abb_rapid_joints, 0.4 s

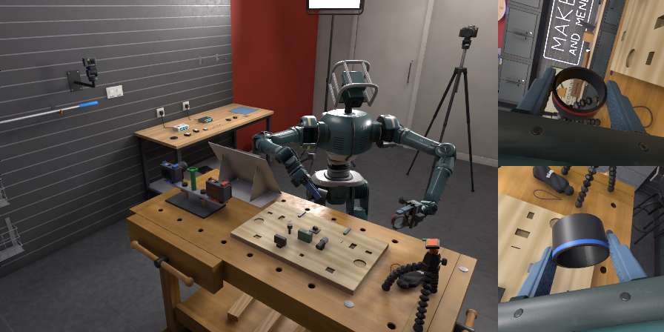R joints 96 53 -86 71 -60 57 -72, 643 -268 296, 50 60 -63, 86 -28 42, 59. L joints 86 38 -125 80 -113 -42 -68, 603 82 154, 51 -86 3, 1 -3 -100, 59. Torso joints 480. Base. Camera 1872 -555 969, -92 1 -40, 2 100 -1
T_ROB_R: MoveAbsJ [95.9,53.0,-85.9,70.6,-59.6,56.9,-72.1], vmax, fine, tool0;
T_ROB_R: g_MoveTo 59.4;
T_ROB_L: MoveAbsJ [86.0,37.8,-124.5,79.7,-113.0,-42.1,-68.2], vmax, fine, tool0;
T_ROB_L: g_MoveTo 59.3;
Set_torso [480.1];
Set_base [0.0,0.0,0.0];

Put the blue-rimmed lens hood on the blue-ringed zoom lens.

T_ROB_R: MoveAbsJ [90.4,60.9,-83.9,73.0,-45.2,50.3,-49.8], vmax, fine, tool0;
T_ROB_R: g_MoveTo 49.5;
T_ROB_L: MoveAbsJ [85.5,37.6,-124.5,79.3,-113.0,-42.5,-68.4], vmax, fine, tool0;
T_ROB_L: g_MoveTo 49.4;
Set_torso [483.9];
Set_base [-0.1,-0.1,0.0];
